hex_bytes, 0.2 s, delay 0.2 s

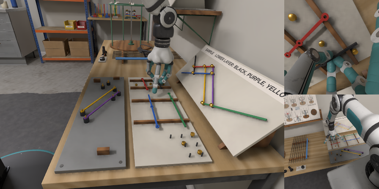R 82 301 652, 0 100 0, 100 0 9, 5, tips 0 -9 146, 105 -34 136, 7 8 147, -7 9 146, -101 -33 138. Camera 320, 2 49 87, 100 -4 0

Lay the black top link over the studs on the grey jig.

80778E7638037FD838FFF8008008007D680681F800800800800800800800800800
